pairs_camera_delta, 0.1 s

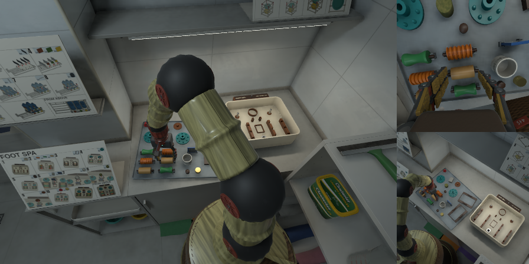R -166 126 966, 0 59 81, 100 6 -4, 72. Base. Camera 1738, 0 -59 -80

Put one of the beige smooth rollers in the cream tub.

position x=+0 y=+7 z=+11 rotation rx=+0.0 ry=+0.1 rz=+0.0
